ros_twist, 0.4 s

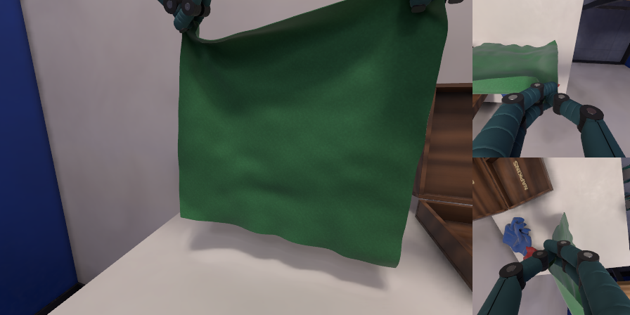R 452 -52 318, 25 1 -97, -92 32 -24, 0, tips 0 -1 145, 12 -2 145, -12 6 149. L 457 192 321, 26 0 -97, 2 100 0, 0, tips 0 -1 143, 12 0 145, -12 -1 147. Base. Head 20 14. Camera 196 32 227, 91 33 -25, 34 -94 0

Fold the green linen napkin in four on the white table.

right_twist: {linear: {x: -0.002, y: -0.001, z: 0.003}, angular: {x: -0.02, y: -0.02, z: 0.03}}
right_gripper: {position: 0.000}
right_thumb: {thumb_x: 0.000, thumb_y: 0.000, thumb_z: 0.000}
right_index: {index_x: 0.000, index_y: 0.000, index_z: 0.000}
right_middle: {middle_x: 0.000, middle_y: 0.000, middle_z: 0.000}
left_twist: {linear: {x: -0.004, y: 0.002, z: -0.003}, angular: {x: 0.01, y: 0.02, z: 0.00}}
left_gripper: {position: 0.000}
left_thumb: {thumb_x: 0.000, thumb_y: 0.000, thumb_z: 0.000}
left_index: {index_x: 0.000, index_y: 0.000, index_z: 0.000}
left_middle: {middle_x: 0.000, middle_y: 0.000, middle_z: 0.000}
cmd_vel: {linear: {x: 0.000, y: 0.000}, angular: {z: 0.000}}
head: {pan: 0.00, tilt: 0.00}
